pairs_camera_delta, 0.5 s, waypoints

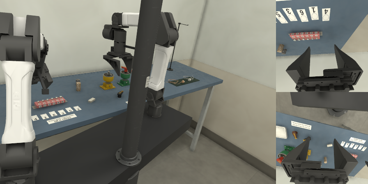R -65 -97 1016, -8 92 39, -66 24 -71, 75. L -450 -3 906, -46 56 69, -73 20 -65, 75. Camera 554, 13 -90 -42

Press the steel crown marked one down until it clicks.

R: position x=+0 y=+0 z=+0 rotation rx=+0.1 ry=+0.0 rz=+0.0 | L: position x=+2 y=+3 z=-4 rotation rx=-0.6 ry=+0.0 rz=-0.2
